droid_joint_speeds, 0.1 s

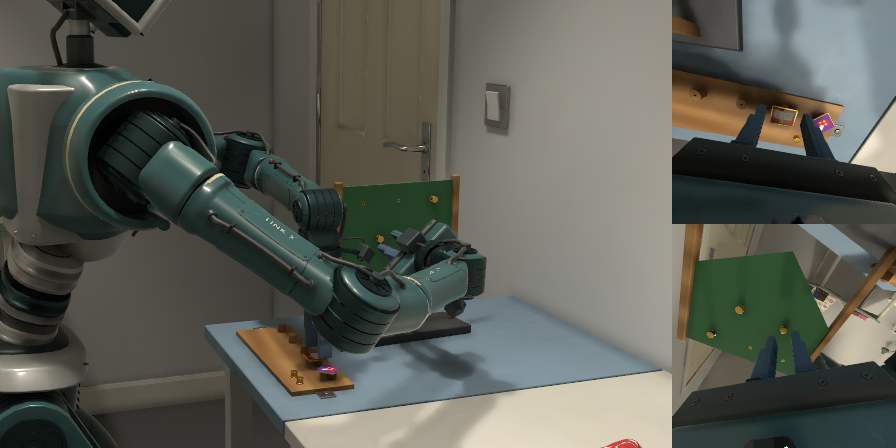R joints 47 37 -57 81 -32 55 -132, 508 -43 172, 2 100 0, -76 1 -65, 21. L joints 77 -1 -97 91 76 -84 88, 349 -98 42, 1 -1 -100, -12 -99 0, 49. Torso joints 364. Base. Camera -292 -1390 522, 45 87 -20, 89 -46 1

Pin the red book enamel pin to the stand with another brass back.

[0.00, 0.00, 0.00, 0.00, 0.00, 0.00, 0.00, 0.81, -0.03, 0.00, -0.02, -0.02, -0.03, 0.03, -0.01, 0.56, 0.000, 0.000, 0.000, 0.00]
